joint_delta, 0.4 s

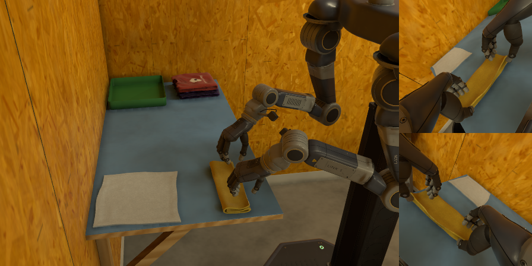R joints -13 -11 -4 120 3 -69 7, 386 -78 861, 2 15 -99, 98 22 6, 34, tips 15 22 125, 21 72 126, 4 72 125, -13 72 122, -28 75 109. L joints -32 -9 18 118 15 -70 -5, 384 77 857, -1 -15 -99, -92 39 -5, 34, tips 15 -22 125, 21 -72 125, 4 -72 125, -12 -72 122, -28 -74 110. Torso joints 611. Base. Camera 644 934 1564, -12 -86 -50, -99 14 -1

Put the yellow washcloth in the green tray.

R495491481474445537565505t500497500i500502500m500502500r500502500l500502500 L505491507463533539460504t500502500i500498500m500498500r500498500l500498500 B500500500
